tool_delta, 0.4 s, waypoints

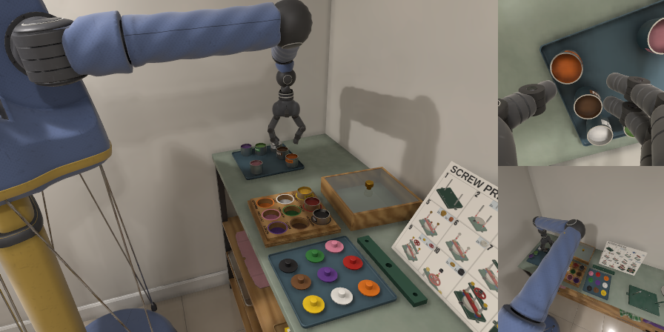R 120 627 1380, -1 100 0, -99 -1 11, 57, tips 0 -40 176, 15 39 179, -15 39 178. Camera 749, -3 47 88, 100 6 0

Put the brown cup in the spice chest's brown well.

R440516517501499498501t500500500i500499500m500501500
